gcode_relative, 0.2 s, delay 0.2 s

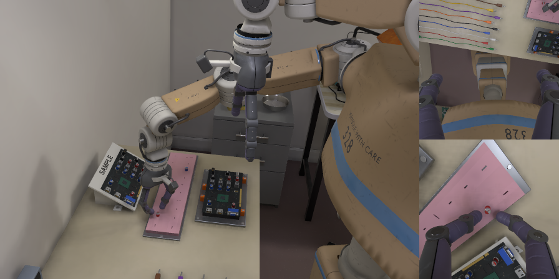R 503 -260 50, 0 0 -100, 84 55 0, 18, tips 0 -18 146, 0 17 147. L 347 8 470, 0 0 -100, 0 -100 0, 126, tips 0 75 146, 0 -74 147. Base. Camera 493 626 848, -12 -83 -54, -99 11 6

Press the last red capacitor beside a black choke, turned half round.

T1 G91 G1 X0.0 Y0.0 Z0.0 A0.0 B0.0 C0.0 S18.7
